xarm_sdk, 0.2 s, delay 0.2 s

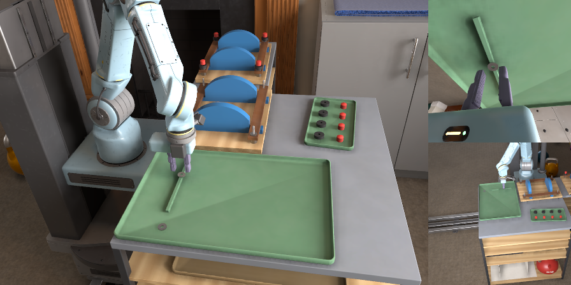R 367 -243 39, 0 0 -100, 100 0 0, 26. Base. Camera 638 -971 654, -21 79 -58, 98 21 -6
arm.set_servo_cartesian([367.2, -242.9, 39.4, -179.7, 0.1, 90.3])
arm.set_gripper_position(304)
base.move(0.0, 0.0, 0.0)

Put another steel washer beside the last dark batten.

arm.set_servo_cartesian([365.0, -242.7, 23.4, -179.7, 0.1, 90.3])
base.move(0.0, -0.1, 0.0)
